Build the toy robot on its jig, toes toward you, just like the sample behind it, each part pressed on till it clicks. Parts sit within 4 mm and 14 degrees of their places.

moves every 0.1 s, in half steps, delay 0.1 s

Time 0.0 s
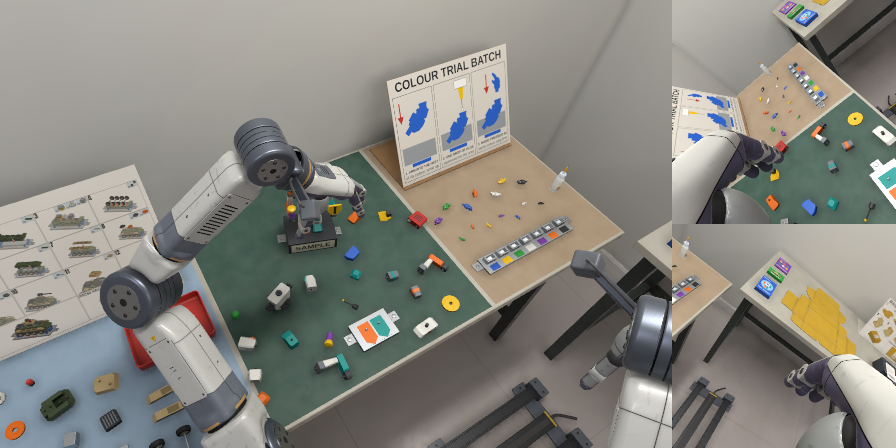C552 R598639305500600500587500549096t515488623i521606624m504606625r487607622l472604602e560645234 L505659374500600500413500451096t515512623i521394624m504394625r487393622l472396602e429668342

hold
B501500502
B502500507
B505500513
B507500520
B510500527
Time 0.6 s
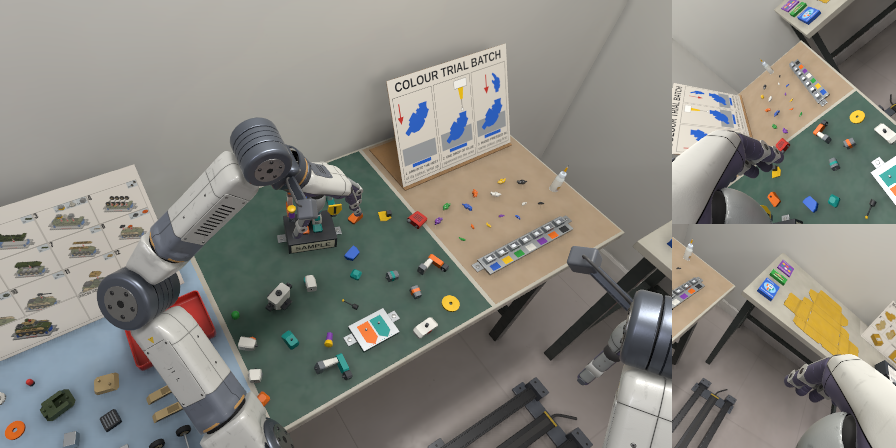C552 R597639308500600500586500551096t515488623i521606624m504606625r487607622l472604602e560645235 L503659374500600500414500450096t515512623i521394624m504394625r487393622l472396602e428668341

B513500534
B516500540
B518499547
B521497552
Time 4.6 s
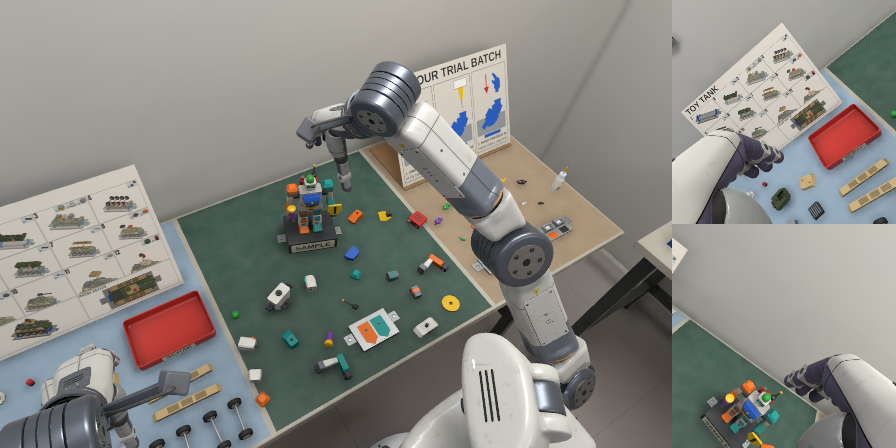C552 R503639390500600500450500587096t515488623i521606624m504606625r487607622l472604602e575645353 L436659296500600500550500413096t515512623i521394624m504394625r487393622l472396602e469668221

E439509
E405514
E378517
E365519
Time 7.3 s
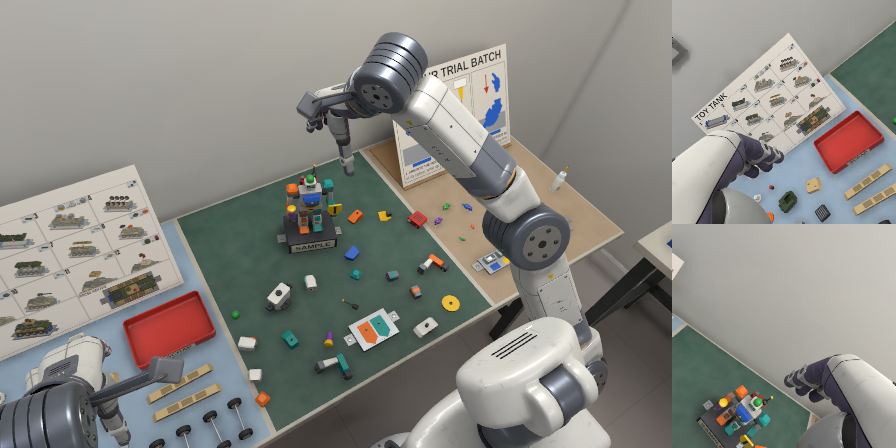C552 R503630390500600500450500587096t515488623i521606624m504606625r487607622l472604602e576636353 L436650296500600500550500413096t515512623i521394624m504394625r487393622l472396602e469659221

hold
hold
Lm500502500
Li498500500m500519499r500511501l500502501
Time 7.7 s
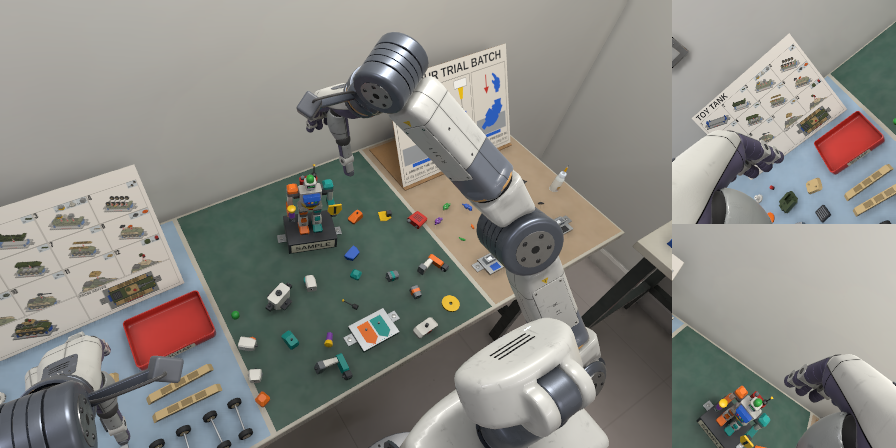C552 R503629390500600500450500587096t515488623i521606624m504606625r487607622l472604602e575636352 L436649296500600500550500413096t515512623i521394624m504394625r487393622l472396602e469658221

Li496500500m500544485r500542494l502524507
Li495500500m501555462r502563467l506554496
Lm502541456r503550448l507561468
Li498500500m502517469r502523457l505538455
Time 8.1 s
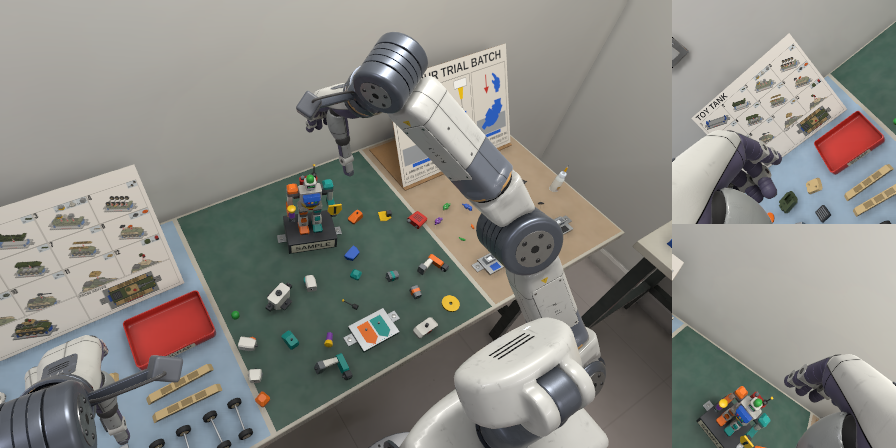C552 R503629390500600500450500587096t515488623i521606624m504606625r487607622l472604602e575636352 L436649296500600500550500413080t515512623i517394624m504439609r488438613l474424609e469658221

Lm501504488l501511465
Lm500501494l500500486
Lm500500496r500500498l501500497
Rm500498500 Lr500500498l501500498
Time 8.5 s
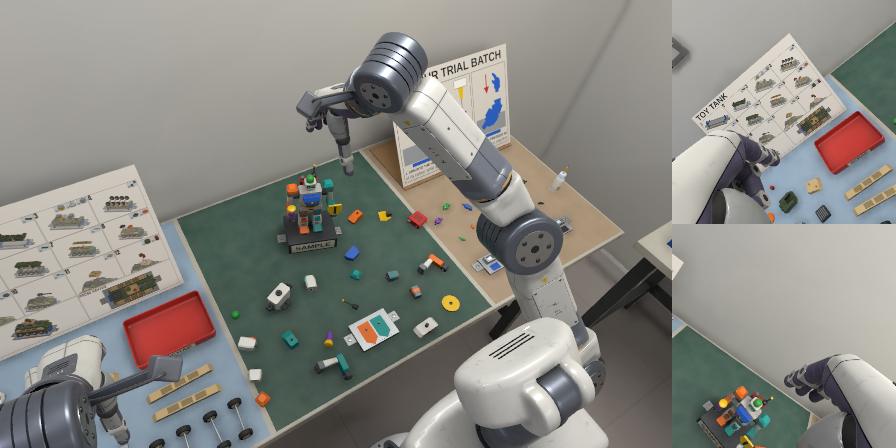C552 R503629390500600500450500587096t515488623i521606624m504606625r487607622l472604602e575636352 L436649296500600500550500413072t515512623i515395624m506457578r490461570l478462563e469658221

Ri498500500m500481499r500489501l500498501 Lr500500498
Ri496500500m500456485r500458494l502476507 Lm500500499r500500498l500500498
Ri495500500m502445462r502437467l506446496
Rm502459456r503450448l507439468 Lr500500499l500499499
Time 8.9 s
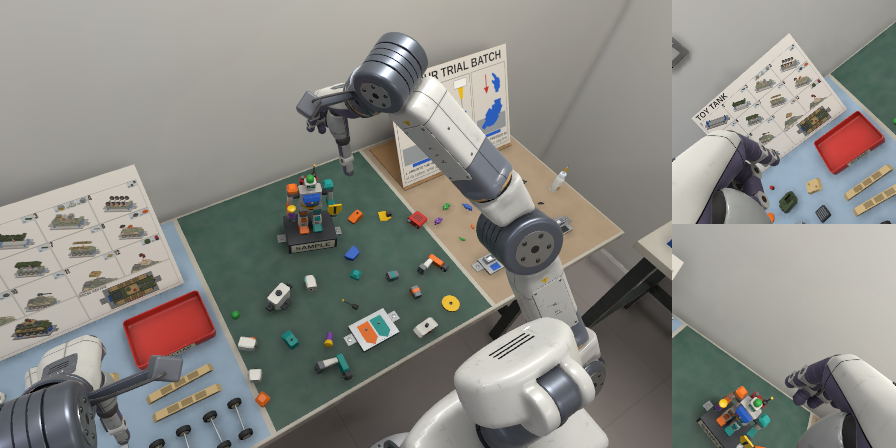C552 R503629390500600500450500587092t515488623i519606624m504584622r487590622l472597606e575636352 L436649296500600500550500413072t515512623i515394624m506456575r490461568l479462561e469658221

Ri498500500m502483469r502477457l505462455 Lr500499499
Rl501489465 Ll500499499
Rm500499494l500500486 Lr500499499
Rm500500496r500500498l501500497
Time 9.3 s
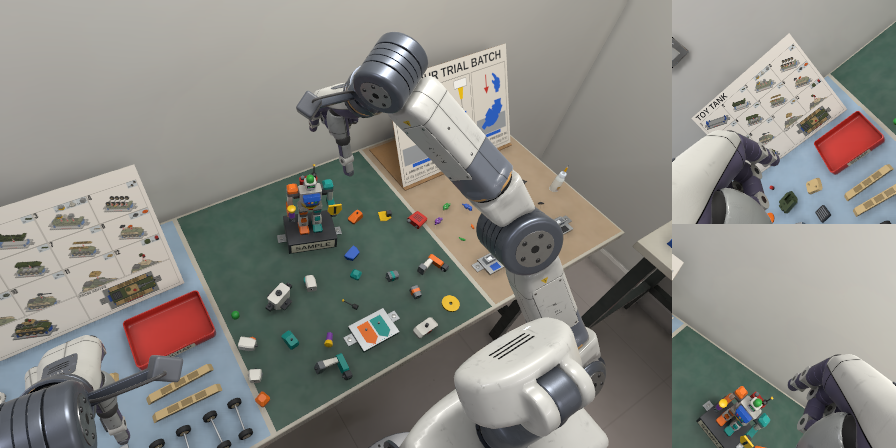C552 R503629390500600500450500587072t515488623i516605624m506544579r490539571l479538566e575636352 L436649296500600500550500413072t515512623i515394624m506456574r490460567l479461560e469658221

Rr500500498l501500498
Rr500500498
Rr500500498l500500498e514488508
Re523482512 L500502500
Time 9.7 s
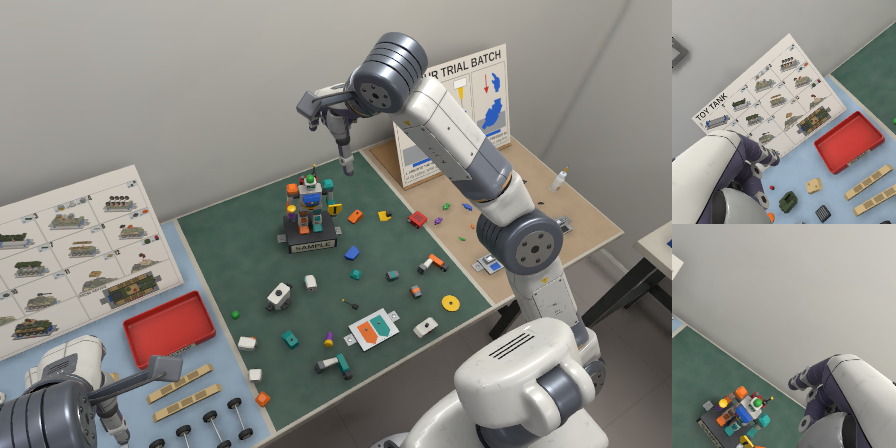C552 R503629390500600500450500587072t515488623i515606624m506544575r490539569l479538562e575636352 L436649296500600500550500413072t515512623i515394624m506456574r490460566l479461560e469658221

R500500500r500501499l500501499e523480512
Rr500501499e522480513 Le496498495
Rl500501499e522476513 Le494496494
Re525474513 Le494498494
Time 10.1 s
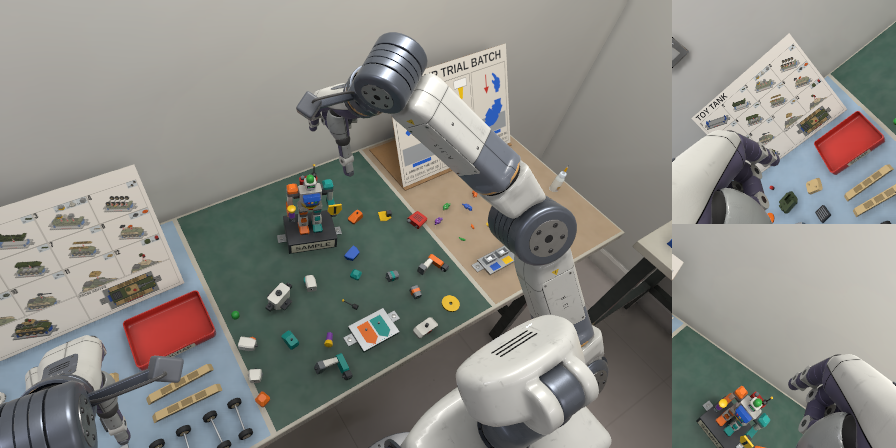C552 R503630390500600500450500587072t515488623i515606624m506544575r490540567l479539560e579632355 L436650296500600500550500413072t515512623i515394624m506456574r490460566l479461560e468658220

Rr500500499e524474514 Le492498493
Re526472515 Le492496493
R500502500e526470515 Le491496492
Re526468515 Le488498493
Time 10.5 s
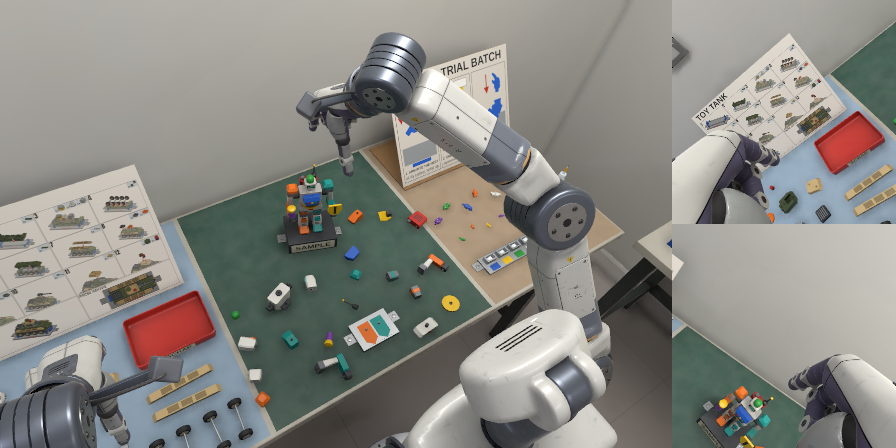C552 R503630390500600500450500586072t515488623i515606624m506544575r490540566l479539560e584626358 L436650296500600500550500413072t515512623i515394624m506456574r490460566l479461560e467657218

Re523466516 Le488498493
Re521466515 Le488498493
Re521464515 Le488498493
Re520464514 Le485500494
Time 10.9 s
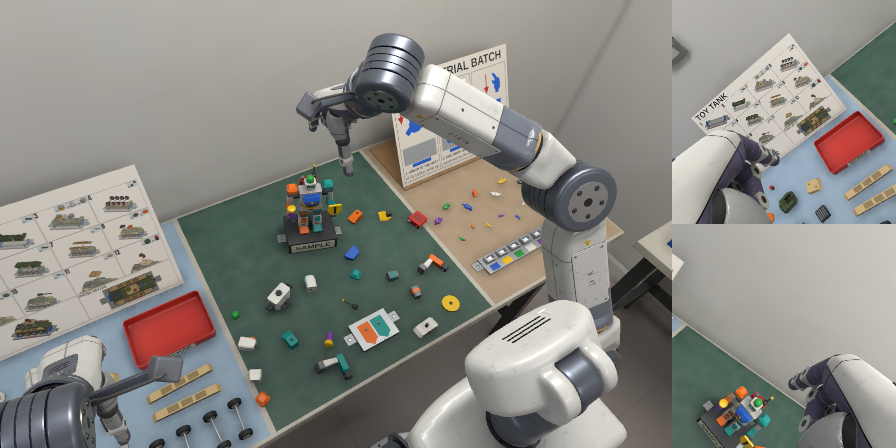C552 R503630390500600500450500587072t515488623i515606624m506544575r490540566l479539560e589619361 L436650296500600500550500413072t515512623i515394624m506456574r490460566l479461560e464657217

Re520462514 Le484500495
Re520462514 Le483502497
Re517460515 L498502499e482504499
Re515460514 Le481506500
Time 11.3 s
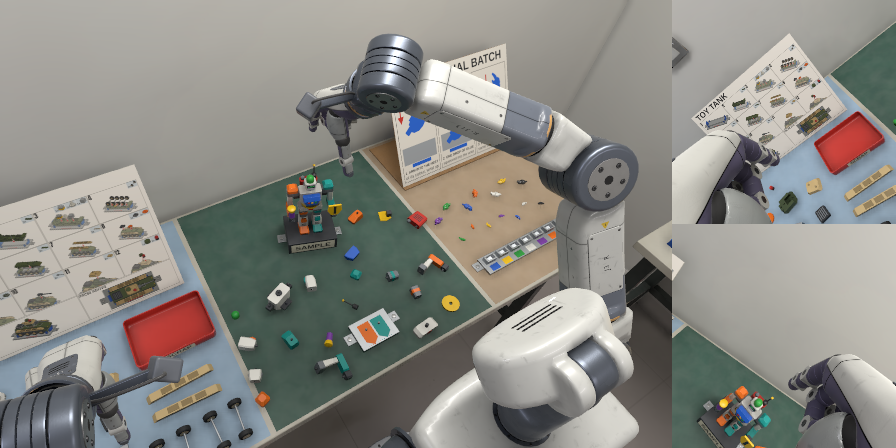C552 R503630390500600500450500587072t515488623i515606624m506544575r490540566l479539560e593611364 L436650296500600500550500413072t515512623i515394624m506456574r490460566l479461560e461657216

Re513462513 Le482506503
Re513462513 Le486504501
Re512462512 L502500501e491498499
R500500500e510462511 L502498501e501488491
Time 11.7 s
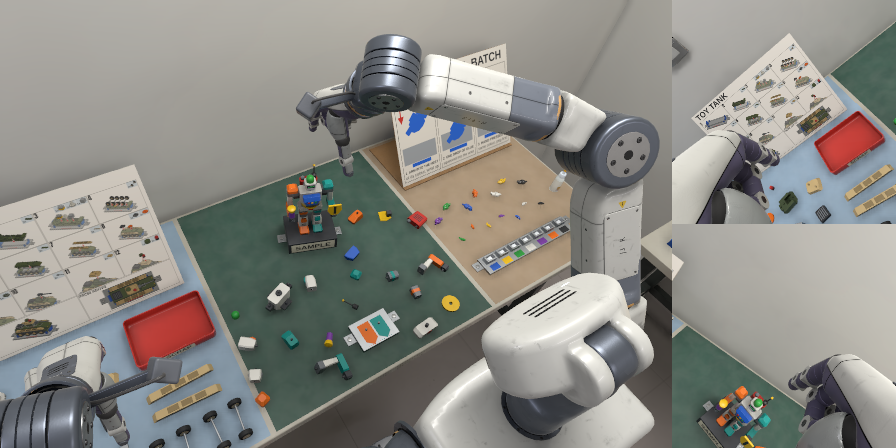C552 R503630390500600500450500587072t515488623i515606624m506544575r490540566l479539560e596603367 L436650296500600500550500413072t515512623i515394624m506456574r490460566l479461560e457658216

Re510462511 Le513476482
Re507462511 Le522466474
Re506462510 Le527460470
Re506462510 Le528458472
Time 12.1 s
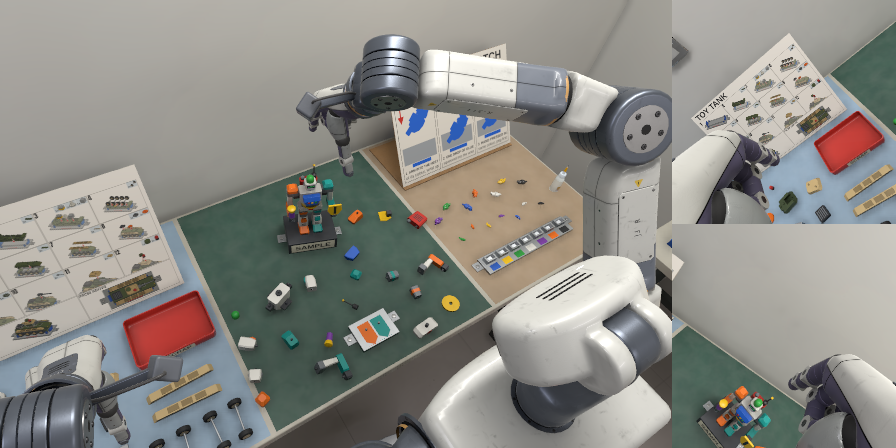C552 R503630390500600500450500586072t515488623i515606624m506544575r490540566l479539560e598595369 L436650296500600500550500413072t515512623i515394624m506456574r490460566l479461560e459654213

Re504462509 Le527460474
Re504462509 Le525460478
Re502462508 Le524460479
Re502462508 Le523460481
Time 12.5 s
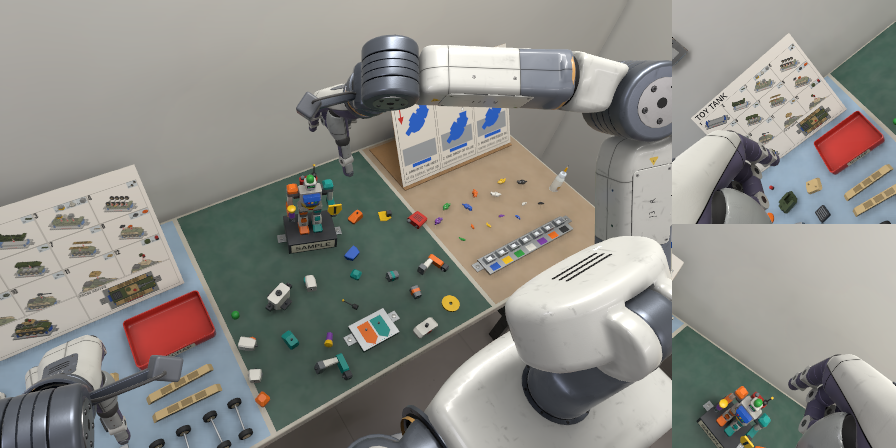C552 R503630390500600500450500586072t515488623i515606624m506544575r490540566l479539560e599586371 L436650296500600500550500413072t515512623i515394624m506456574r490460566l479461560e465645207

Re500464507 Le523460481
Re500464507 L500500500e521460484
Re498464508 Le518462485
Re498464508 Le517460487
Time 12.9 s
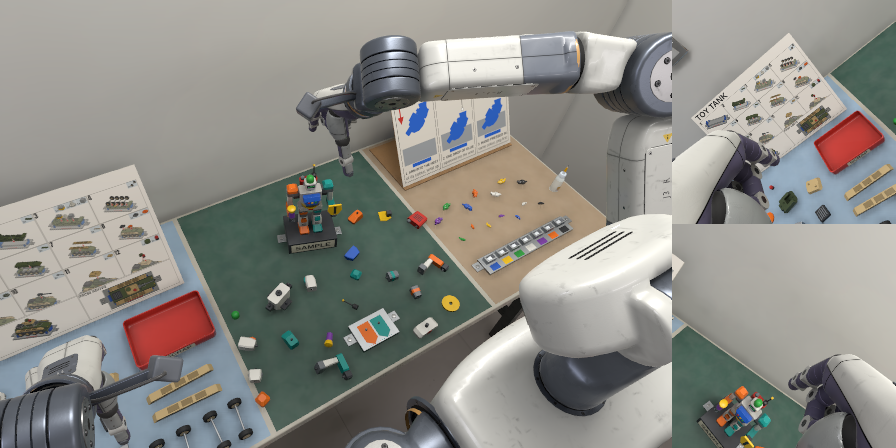C552 R503630390500600500450500586072t515488623i515606624m506544575r490540566l479539560e599578373 L436650296500600500550500413072t515512623i515394624m506456574r490460566l479461560e469636203

Re498464508 Le517460487
Re496464507 Le516458489
Re496464507 Le516458489
Re494464506 Le514460492
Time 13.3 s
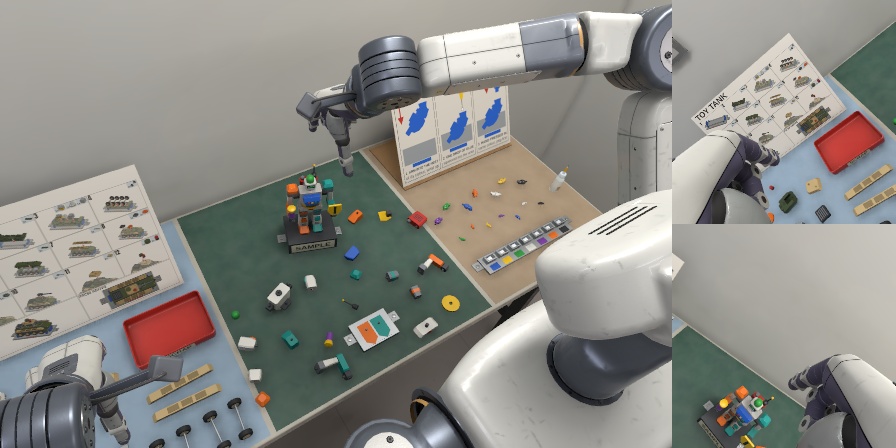C552 R503630390500600500450500587072t515488623i515606624m506544575r490540566l479539560e599571374 L436650296500600500550500413072t515512623i515394624m506456574r490460566l479461560e473627201

Re492464505 Le512460491
Re492464505 Le511458493
Re491464507 Le510458494
Re492470505 Le508464495
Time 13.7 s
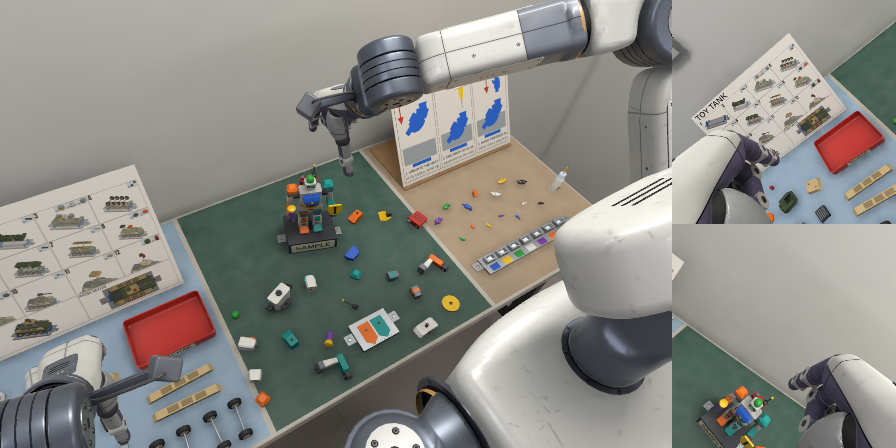C552 R503630390500600500450500587072t515488623i515606624m506544575r490540566l479539560e597563376 L436650296500600500550500413072t515512623i515394624m506456574r490460566l479461560e475619199

R500498500e494474503 L500498500e508468495
Re494478503 Le506472497
R500498500e494480503 Le504474498
Re494482503 Le504478498
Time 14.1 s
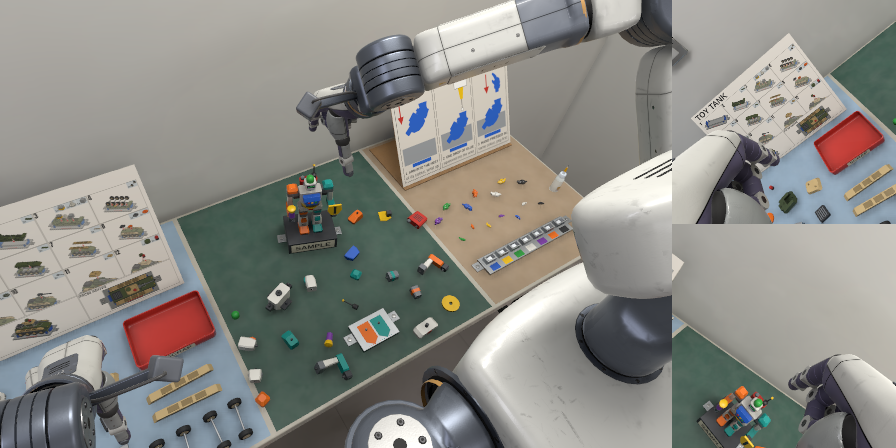C552 R503630390500600500450500587072t515488623i515606624m506544575r490540566l479539560e595557376 L436650296500600500550500413072t515512623i515394624m506456574r490460566l479461560e477611198

Re496484502 Le504480498
Re496486502 Le503482499
Re496488502 Le503486499
R500498500
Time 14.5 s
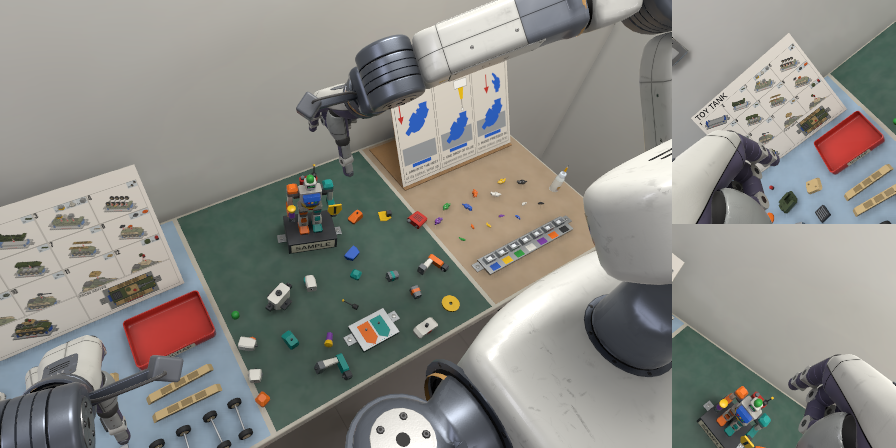C552 R503630390500600500450500586072t515488623i515606624m506544575r490540566l479539560e594554377 L436650296500600500550500413072t515512623i515394624m506456574r490460566l479461560e477607198

Re497492501 Le501490498
L500498500
hold
hold
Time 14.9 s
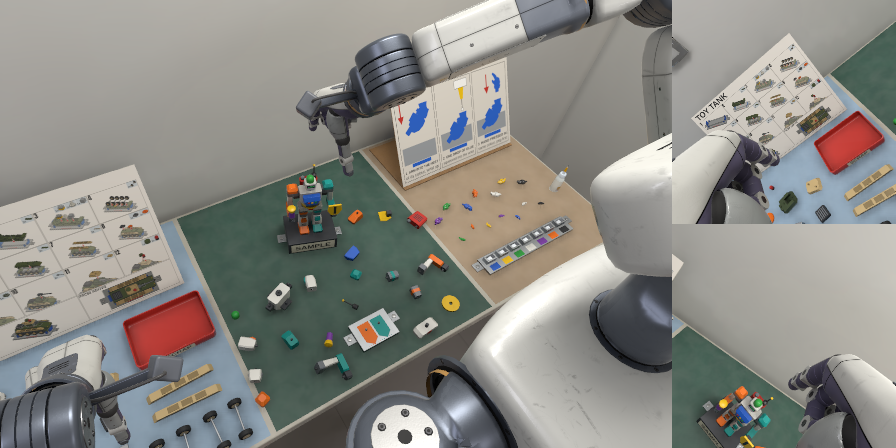C552 R503629390500600500450500587072t515488623i515606624m506544575r490540566l479539560e594552377 L436650296500600500550500413072t515512623i515394624m506456574r490460566l479461560e477605198

hold
hold
R499500497497500501500
R497506489492500502500
R496512479485502505500
